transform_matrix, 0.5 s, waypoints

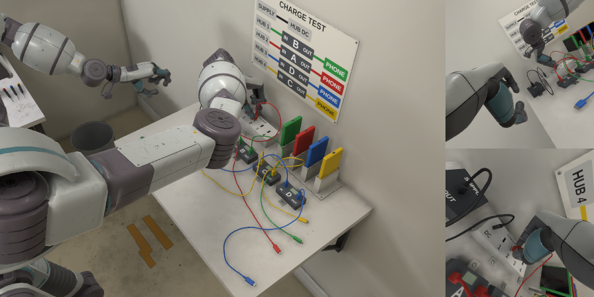R 844 130 881, -3 -47 -88, 100 7 -7, 1, tips 25 42 154, 25 72 155, 9 54 82. L 613 401 931, 55 -15 -82, -79 22 -57, 13, tips 24 -34 133, 26 -82 135, 9 -54 93. Base. Camera 73 -696 1882, 41 55 -73, 80 -60 0
right matrix: -0.093 0.995 -0.027 0.844 0.880 0.070 -0.470 0.130 -0.466 -0.067 -0.882 0.881; gripper: 0.001; thumb: 0.025 0.042 0.154; index: 0.025 0.072 0.155; middle: 0.009 0.054 0.082
left matrix: -0.269 -0.791 0.550 0.613 -0.963 0.224 -0.149 0.401 -0.005 -0.569 -0.822 0.931; gripper: 0.013; thumb: 0.024 -0.034 0.133; index: 0.026 -0.082 0.135; middle: 0.009 -0.054 0.093
base: 0.000 0.000 0.000

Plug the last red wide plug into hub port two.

right matrix: -0.055 0.997 -0.046 0.842 0.883 0.027 -0.468 0.131 -0.466 -0.067 -0.883 0.874; gripper: 0.000; thumb: 0.024 0.062 0.147; index: 0.028 0.051 0.148
left matrix: -0.269 -0.791 0.549 0.614 -0.963 0.224 -0.149 0.401 -0.005 -0.569 -0.822 0.930; middle: 0.009 -0.054 0.092
